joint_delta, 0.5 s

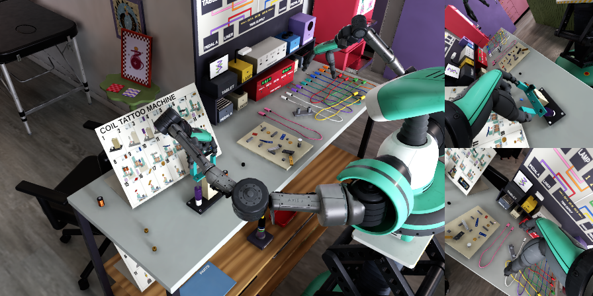R joints 77 59 -32 113 75 -102 31, 470 -262 1198, 0 0 -100, 99 17 0, 96, tips 15 -12 123, 21 106 124, 4 106 125, -13 107 122, -28 104 102. L joints 89 44 -61 55 111 -105 -80, 549 290 1080, -1 0 -100, 16 99 -1, 55, tips 15 1 125, 15 -93 126, 7 -45 63, -10 -42 56, -22 -42 51. Torso joints 275. Base. Camera -147 971 1950, 51 -57 -65, -75 -67 0

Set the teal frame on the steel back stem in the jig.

L496500501499502500499485t501481501i501521501m500500500r500500500l501501501 B500500500
